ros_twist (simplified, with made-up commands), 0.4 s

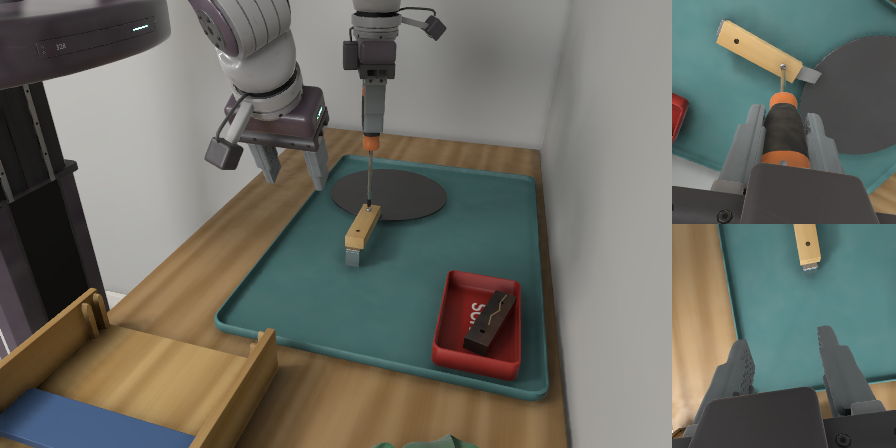R 494 -128 205, -1 48 -88, 100 0 -1, 52. L 536 83 209, 0 0 -100, -32 95 0, 30. Base. Camera 713 -659 456, -26 83 -49, 95 30 0

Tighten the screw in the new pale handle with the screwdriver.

right_twist: {linear: {x: -0.001, y: 0.000, z: 0.001}, angular: {x: 0.00, y: 0.00, z: 0.00}}
right_gripper: {position: 0.052}
left_twist: {linear: {x: -0.001, y: -0.001, z: 0.026}, angular: {x: 0.00, y: 0.00, z: 1.82}}
left_gripper: {position: 0.021}
cmd_vel: {linear: {x: 0.000, y: 0.000}, angular: {z: 0.000}}
